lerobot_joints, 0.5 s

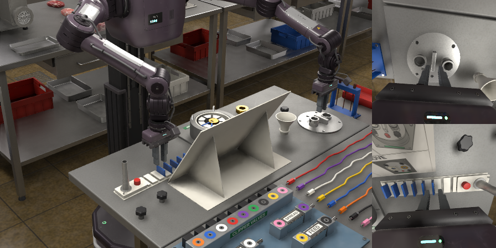R joints 93 51 -122 98 -60 -2 -45, 461 -278 69, 1 0 -100, 1 -100 0, 21. L joints 80 38 -108 35 -68 15 -87, 589 450 70, 0 0 -100, 3 -100 0, 21. Torso joints 848. Base. Camera 1596 -1192 1013, -65 59 -49, 67 75 1
{"right_j1.pos": 92.7, "right_j2.pos": 50.7, "right_j3.pos": -122.1, "right_j4.pos": 97.5, "right_j5.pos": -59.5, "right_j6.pos": -2.4, "right_j7.pos": -44.7, "right_grip.pos": 19, "left_j1.pos": 79.8, "left_j2.pos": 37.5, "left_j3.pos": -108.0, "left_j4.pos": 35.1, "left_j5.pos": -68.4, "left_j6.pos": 14.5, "left_j7.pos": -86.7, "left_grip.pos": 19, "t1.pos": 848.2, "forward.pos": 0.0, "left.pos": 0.0, "turn_left.pos": 0.0}

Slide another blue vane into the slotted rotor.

{"right_j1.pos": 92.5, "right_j2.pos": 50.1, "right_j3.pos": -122.2, "right_j4.pos": 97.3, "right_j5.pos": -59.5, "right_j6.pos": -2.5, "right_j7.pos": -44.4, "right_grip.pos": 19, "left_j1.pos": 79.8, "left_j2.pos": 37.5, "left_j3.pos": -108.0, "left_j4.pos": 35.1, "left_j5.pos": -68.4, "left_j6.pos": 14.5, "left_j7.pos": -86.7, "left_grip.pos": 19, "t1.pos": 848.2, "forward.pos": 0.0, "left.pos": 0.0, "turn_left.pos": 0.0}
